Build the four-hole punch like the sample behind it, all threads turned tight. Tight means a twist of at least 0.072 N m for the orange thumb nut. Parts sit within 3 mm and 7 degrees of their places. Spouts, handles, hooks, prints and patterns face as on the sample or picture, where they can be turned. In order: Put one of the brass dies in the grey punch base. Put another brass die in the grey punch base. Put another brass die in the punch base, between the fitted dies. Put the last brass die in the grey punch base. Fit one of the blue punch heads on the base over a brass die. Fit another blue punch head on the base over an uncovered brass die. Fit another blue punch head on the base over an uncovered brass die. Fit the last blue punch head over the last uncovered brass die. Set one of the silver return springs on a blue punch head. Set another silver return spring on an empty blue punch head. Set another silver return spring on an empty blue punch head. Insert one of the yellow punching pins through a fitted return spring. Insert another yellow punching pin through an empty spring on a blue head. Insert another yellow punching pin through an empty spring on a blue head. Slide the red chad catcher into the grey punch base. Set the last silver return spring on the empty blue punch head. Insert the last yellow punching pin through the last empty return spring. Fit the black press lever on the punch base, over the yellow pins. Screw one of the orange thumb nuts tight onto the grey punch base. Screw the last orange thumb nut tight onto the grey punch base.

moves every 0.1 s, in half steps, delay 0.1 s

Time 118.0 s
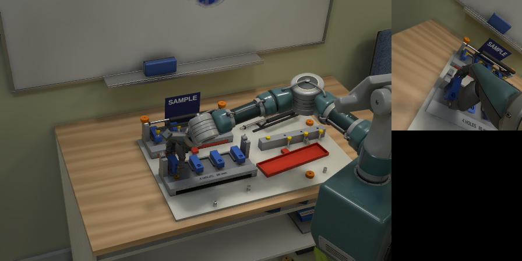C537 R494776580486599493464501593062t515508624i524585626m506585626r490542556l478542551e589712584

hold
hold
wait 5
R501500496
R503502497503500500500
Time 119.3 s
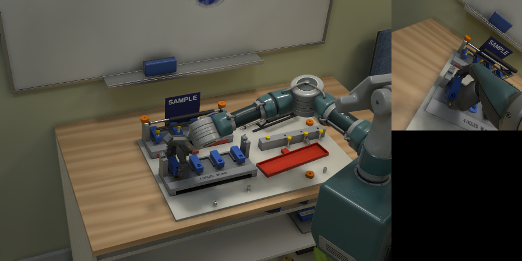C537 R495778580486599494464500593062t515508624i524585626m506585626r490542556l478542551e589713584

R500500500503500494500
R496502496505500486500
R493504493508500483500
R493506493506500484500
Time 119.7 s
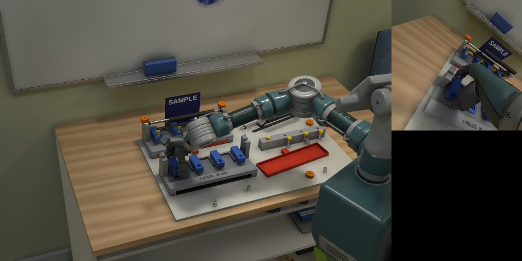C537 R494779580492600496464501593062t515508624i524585626m506585626r490542556l478542551e587713582

R496506496504500490500
R498504496
R501500496501500499500
hold
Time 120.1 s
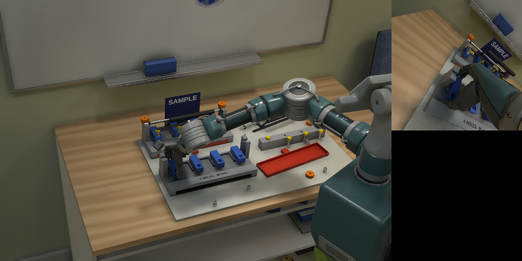C537 R494781580499600499464501593062t515508624i524585626m506585626r490542556l478542551e583713579

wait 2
R500498497t501508500i500496500m500496500
Rt501500500i500499500m500499500
R500496497t500499500i500501500m500501500
R500494497t500499500i500502500m500502500
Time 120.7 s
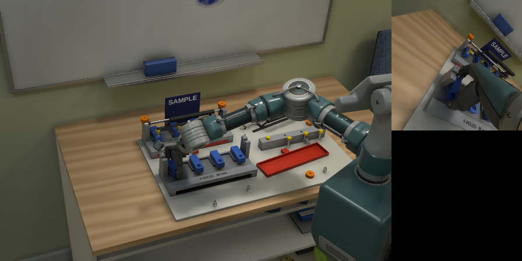C537 R494781580499600499464500593063t515508624i524586626m507586626r490542556l478542551e582713579

R500482497t499498500i500503500m500502500
R500468497t500497500i500503500m500503500
R501460499t500497500i500503500m500503500
R501464499i500501500r500500503l500499501e503478500
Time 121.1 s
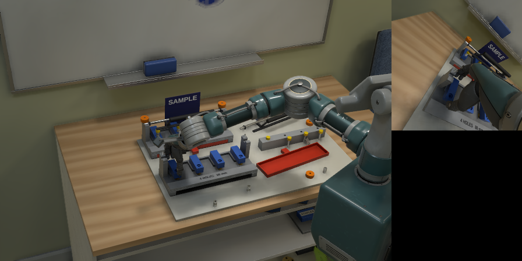C537 R494776580499600499464500593070t515505624i524589626m507589626r490542556l478542551e583712579

R500478497r500499504l501498505
Rr500498508l500499504
Ri500501500l500499503
Rl500500502
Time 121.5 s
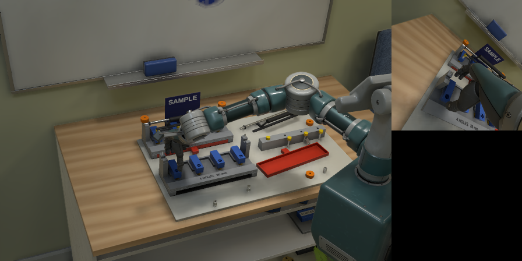C537 R494772580499600499464500593072t515503624i524590626m507590626r490540562l478540555e583708579

Rr500500502
Rr500500502l500500502
R507496498500498500500t500505500i500496500m500495500l501499503
R517488499500496500500t500511500i500490500m500489500
R541484503500488500500t500512500i500490500m500488500
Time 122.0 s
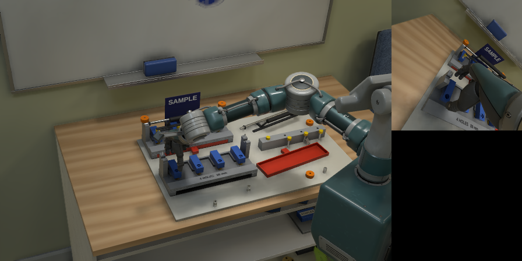C537 R494772580499600499463501593071t515504624i524590626m507590626r490540566l478539558e584708580

R574486506500480500500t500511500i500490500m500488500
R597492511500474500500t500510500i500488500m500487500e598484553
R605498510500472500500t500509500i500487500m500487500e608486548
R606502509500472500500t500509500i500487500
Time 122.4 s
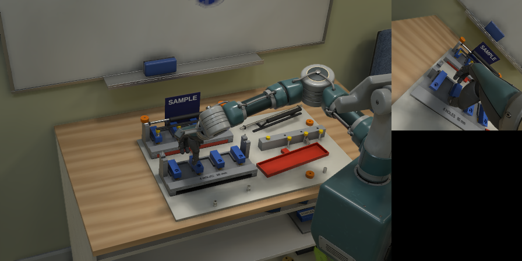C537 R508770582499600499451500587042t515518625i524576626m507574626r490540566l479539559e598705588

R606504509501472499500t500510500i500493500m500493500
R605504510501472499500t500500499i499497499m500497499
R604502509499472499500t500505498i499495498m500495498r500500499l500500499e628502515
R606502509499472499500t500503500i500498500m500499500r500501500l500501500e630502504
